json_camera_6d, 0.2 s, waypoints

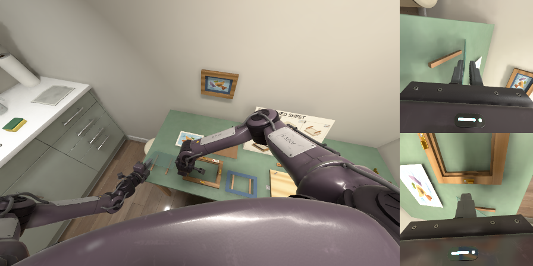R -86 184 773, -12 24 96, -29 92 -27, 0. L -300 173 805, 22 -42 88, 12 -89 -45, 12. Base. Camera 825, 0 -57 -82
{"right": {"position": [-0.086, 0.184, 0.773], "rotation": [0.949, 0.314, 0.040, -0.293, 0.918, -0.268], "gripper": 0.000}, "left": {"position": [-0.300, 0.173, 0.805], "rotation": [-0.970, -0.200, 0.141, 0.117, -0.885, -0.451], "gripper": 0.012}, "base": [0.000, 0.000, 0.000]}

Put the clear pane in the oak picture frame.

{"right": {"position": [-0.087, 0.184, 0.774], "rotation": [0.949, 0.314, 0.038, -0.293, 0.918, -0.268], "gripper": 0.001}, "left": {"position": [-0.301, 0.173, 0.805], "rotation": [-0.970, -0.200, 0.140, 0.117, -0.885, -0.451], "gripper": 0.001}, "base": [0.000, 0.000, 0.000]}
